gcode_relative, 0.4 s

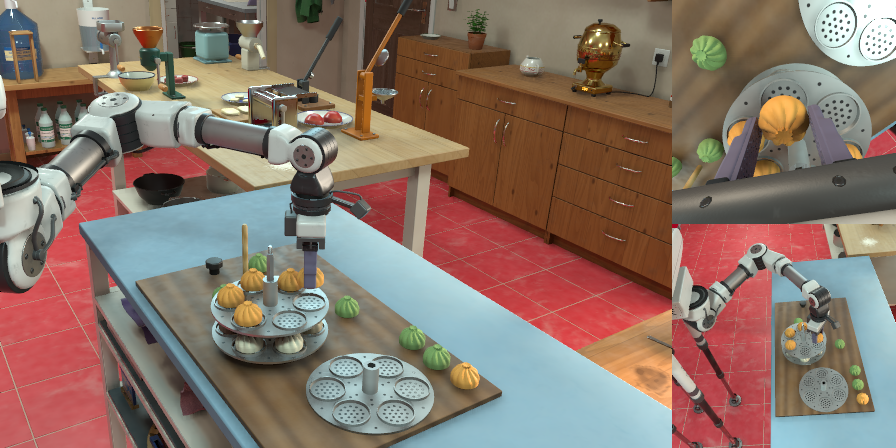R 710 -80 147, 0 -1 -100, -61 -79 1, 47. Base. Camera 68 -922 706, 58 71 -40, 78 -62 4

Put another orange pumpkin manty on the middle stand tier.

G91 G1 X-0.5 Y0.3 Z-33.2 A0.0 B0.0 C0.0 S59.9
